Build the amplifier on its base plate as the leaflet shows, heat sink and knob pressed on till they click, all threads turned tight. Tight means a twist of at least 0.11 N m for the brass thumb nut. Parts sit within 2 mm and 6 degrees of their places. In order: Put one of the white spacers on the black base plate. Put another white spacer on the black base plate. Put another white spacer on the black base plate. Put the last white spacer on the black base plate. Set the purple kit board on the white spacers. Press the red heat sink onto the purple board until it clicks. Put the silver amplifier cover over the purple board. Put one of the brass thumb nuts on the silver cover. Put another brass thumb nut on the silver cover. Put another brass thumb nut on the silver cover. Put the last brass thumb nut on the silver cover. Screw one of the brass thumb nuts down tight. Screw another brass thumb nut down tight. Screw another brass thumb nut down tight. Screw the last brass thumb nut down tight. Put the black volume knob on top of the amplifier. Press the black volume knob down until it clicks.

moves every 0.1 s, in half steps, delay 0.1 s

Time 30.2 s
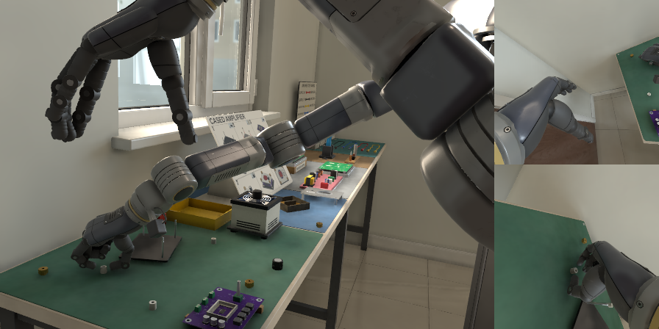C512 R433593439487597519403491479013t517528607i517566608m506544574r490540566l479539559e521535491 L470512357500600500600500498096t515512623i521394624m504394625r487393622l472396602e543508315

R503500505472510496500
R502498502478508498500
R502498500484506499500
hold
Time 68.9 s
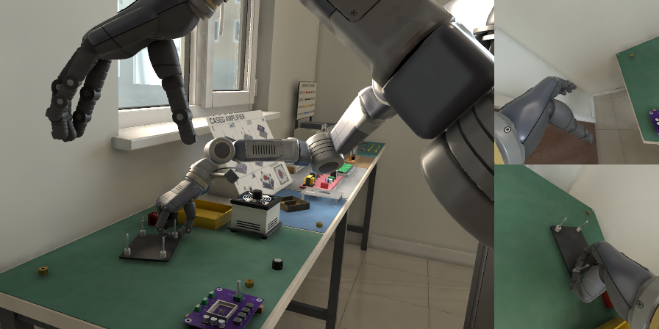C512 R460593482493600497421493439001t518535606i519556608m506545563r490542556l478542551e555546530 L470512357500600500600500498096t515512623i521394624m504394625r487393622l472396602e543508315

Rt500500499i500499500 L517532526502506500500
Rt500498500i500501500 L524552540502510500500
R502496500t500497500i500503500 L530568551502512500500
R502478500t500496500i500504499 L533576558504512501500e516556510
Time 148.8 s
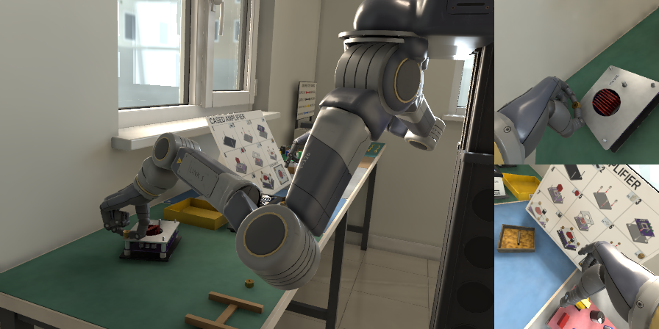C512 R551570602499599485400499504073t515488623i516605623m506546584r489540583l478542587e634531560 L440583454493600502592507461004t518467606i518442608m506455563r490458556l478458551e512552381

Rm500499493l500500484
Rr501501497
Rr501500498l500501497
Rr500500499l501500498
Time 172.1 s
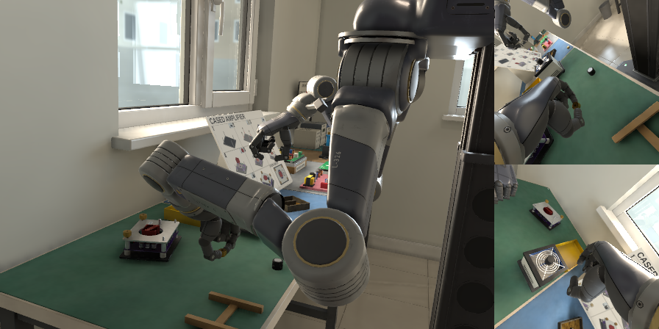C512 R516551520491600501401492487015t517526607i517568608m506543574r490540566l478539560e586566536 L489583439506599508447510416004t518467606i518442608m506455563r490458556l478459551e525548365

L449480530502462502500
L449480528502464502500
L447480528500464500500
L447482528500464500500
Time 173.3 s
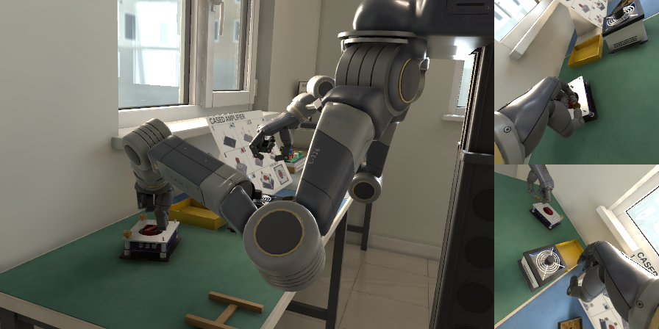C512 R516551519491600501401492487015t517526607i517568608m506543574r490540566l478539560e587566535 L459576455499600510513510401004t518467606i518442608m506455563r490458556l478458551e514549374

L502500500502500502500
hold
L502498498
hold
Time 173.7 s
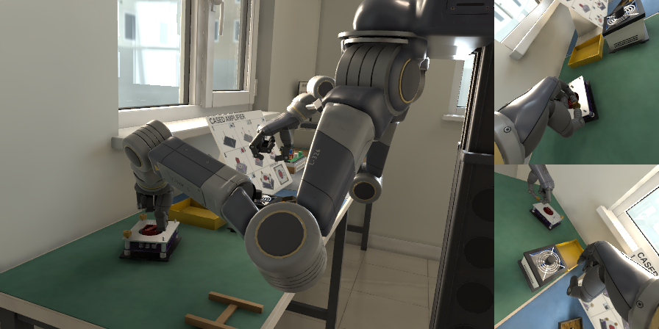C512 R516551519491600501401492487015t517526607i517568608m506543574r490540566l478539560e587566535 L459576455498599510513510401004t518467606i518442608m506455563r490458556l478458551e515549374

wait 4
L502504500496500497500
L500512500493500494500
L500518500493500496500
L502520500
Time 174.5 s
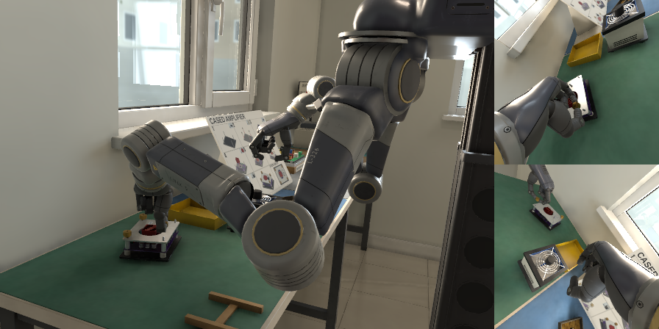C512 R516551519491600501401492487015t517526607i517568608m506543574r490540566l478539560e587566535 L459578454501600507513507401004t518467606i518442608m506455563r490458556l478458551e513548374

L502518500
L502516498500500500500
L502514498
L502512500
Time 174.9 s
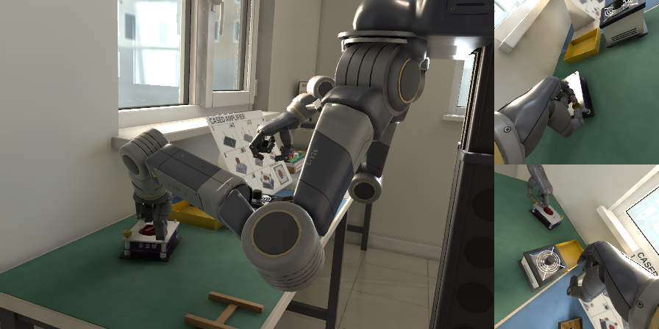C512 R516551519491600501401492487015t517526607i517568608m506543574r490540566l478539560e587566535 L459582454501600506513506401004t518467606i518442608m506455563r490458556l478458551e514550375

L502506500
hold
hold
Re502496509
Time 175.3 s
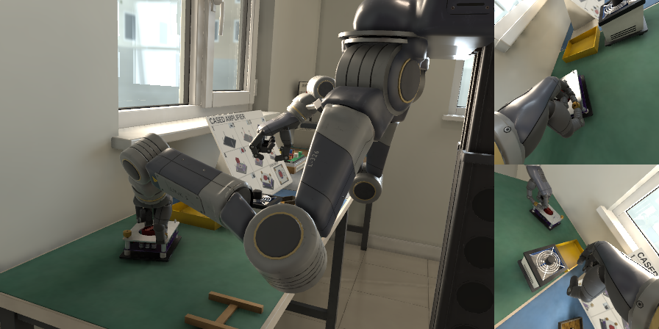C512 R516551519491600501401491487015t517526607i517568608m506543574r490540566l478539560e587566535 L459583454501600506513506401003t518467606i518442608m506455563r490458556l478458551e514550375

Re509490526
Re514484542
R502498500e515478548
Re516474552
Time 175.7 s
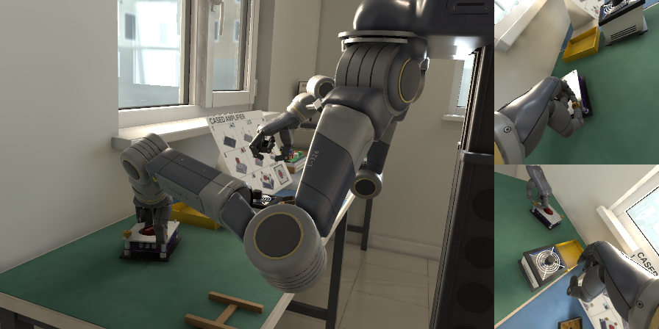C512 R516551519491600501401491487015t517526607i517568608m506543574r490540566l478539560e589563543 L459583454501600506513506401003t518467606i518442608m506455563r490458556l478458551e514550375

R502500500e514478542
Re508490520
hold
hold
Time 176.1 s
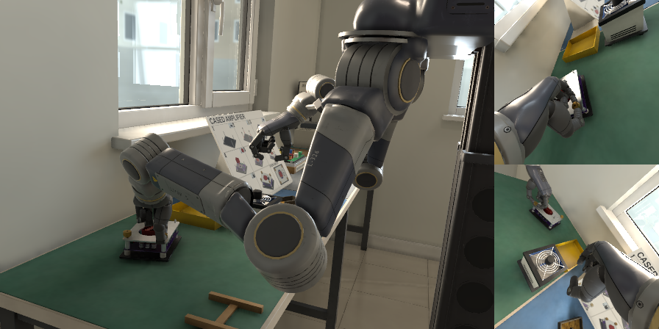C512 R516551520491600501401491487015t517526607i517568608m506543574r490540566l478539560e591560549 L459583454501600506513506401003t518467606i518442608m506455563r490458556l478458551e514550375

R508504500500492500500 Lt500497499i500503499
R515508499500484500500 Lt500499500i500501500
R521514498500476500500 Lt500501500i500499500
R525520497500470500500 L502498500t500503501i500498500
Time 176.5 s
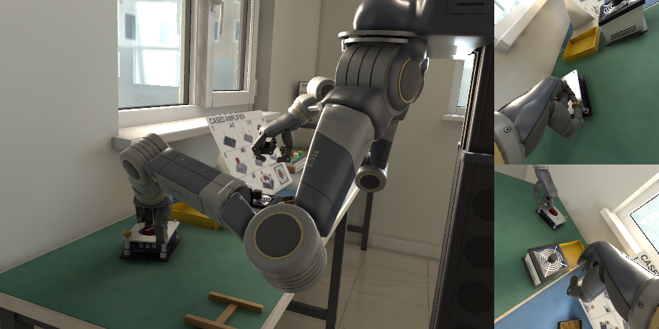C512 R518553519491600500403492476015t517526607i517568608m506543574r490540566l478539560e596562545 L459583454501600506513506401005t518467607i518440608m506455563r490458556l478458551e514550375

R527524497498468500500 L500480500500498500500t500504500i500497500
R529524498498466500500 L495456495500496500500t500507500i499492499m500501502r500501502l500501501e482480488
R531522496500464500500 L476438479500488500500t500505500m500501506r500501504l500501503e475470481
R531524496500464500500 L457428462500478500500t499502500i499496500m500502507l501502506e475466481
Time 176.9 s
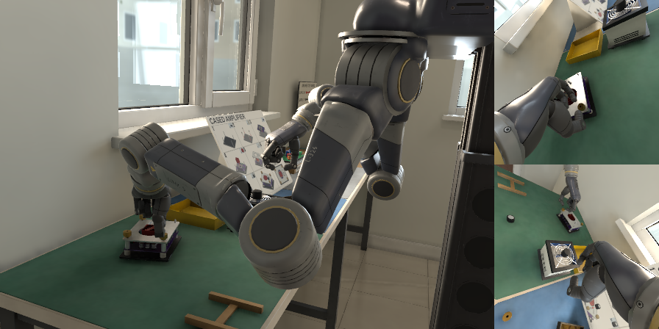C512 R524559519492600497413491451015t517526607i517568608m506543574r490540566l478539560e603564538 L457575452501600506517506402015t518474607i517433607m506456566r490459558l478459552e511546373

R529524498500464500500 L445428452500472500500m500500506r500501506
R529524498500464500500 L439432449500468500500m500500505l500500502
R531524496498466500500e521496496 L439434449500468500500r500501504l500500502
R529524496498466500500e522492504 L443436451500470500500r500500502
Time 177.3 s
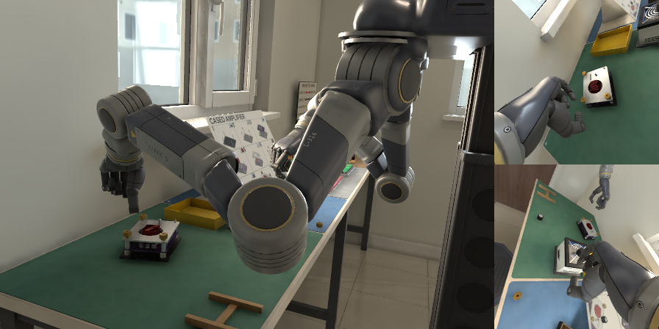C512 R531564518492600494429491430015t517526607i517568608m506543574r490540566l478539560e609564534 L443559441500600506540506408015t517474607i517432608m506457573r490460564l478460557e507539369

R531524498500464500500e525484519 L453450460500476500500m500499501r500500502l501501502
R531524498500464500500e530476535 L467466471500482500500l501500502
R529526498500466500500e530470543 L484482487m500500501
R529526498500466500500e525468546 L496492497l500500501
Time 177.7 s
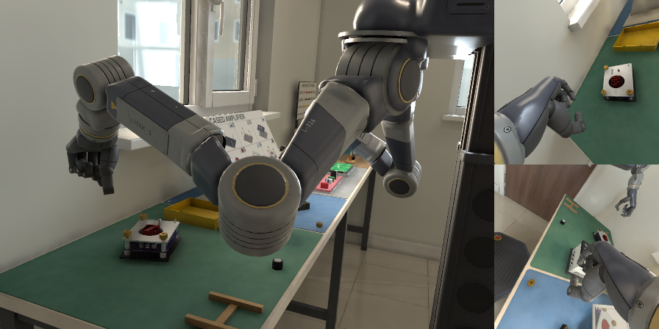C512 R537570517494600493451491413015t517526607i517568608m506543574r490540566l478539560e615560541 L435551434499600506552506415015t517474607i517432608m506456574r490460566l479461559e504533367

R529524498498464500500e521466547 L502498500
R529524496498464498500e515466544
R529524496500466500500e510474533
R529526496500466500500e506476532
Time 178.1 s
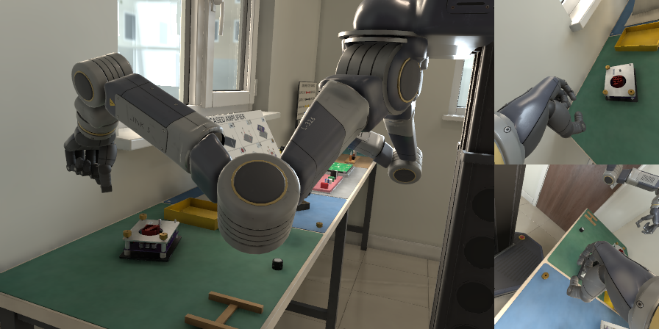C512 R543576517497600491476490403015t517526607i517568608m506543574r490540566l478539560e619553550 L435551434499600506552506415015t517474607i517432608m506457575r490460566l479461560e504533367

R529528496500464500500e502470539
R529530498500466500500e498476530
R529534498500468500500e496486518
R525538497500470498500e493482523
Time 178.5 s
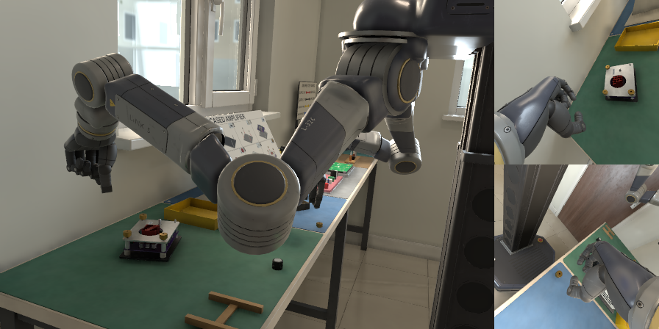C512 R549582516499600490500490400015t517526607i517568608m506543574r490540566l478539560e619548555 L435551434499600506552506415015t517474607i517432608m506457575r490460566l479461560e504533367

R517536497500480498500e492478527
R510532500500490500500e496486518
R506518501
R502504500500498500500
